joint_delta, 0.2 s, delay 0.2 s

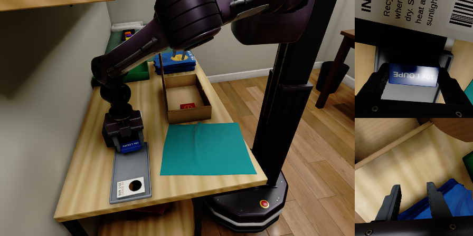R joints 106 74 -124 139 -64 -23 75, 350 -237 139, 26 5 -97, 93 -27 24, 37. L joints 89 42 -120 82 -60 4 57, 517 281 39, 0 0 -100, -96 -29 0, 69. Torso joints 778. Base. Camera 316 790 548, 5 -79 -62, -100 -2 -6

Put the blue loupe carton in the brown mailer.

R501501501501498501501500 L563598507692447452550498 B500500500
